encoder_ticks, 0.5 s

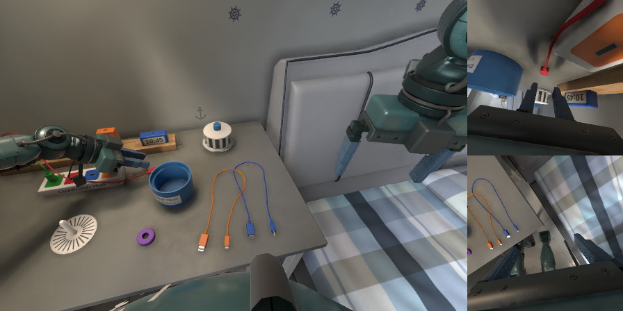R joints 109 52 -90 120 -72 97 -111, 369 -193 996, 0 0 -100, 0 -100 0, 110. L joints 77 78 -100 96 -50 31 -62, 500 333 816, 48 -57 -66, 77 64 1, 30. Torso joints 318. Base. Camera 111 11 1250, 71 10 -69, 14 -99 0
3289,2644,1026,3413,1227,3155,782,110,2926,2931,906,3143,1480,2405,1338,30,318,0,0,2048

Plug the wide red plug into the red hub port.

3289,2644,1026,3413,1227,3155,782,110,2920,2885,852,3152,1355,2313,1487,30,318,0,0,2048
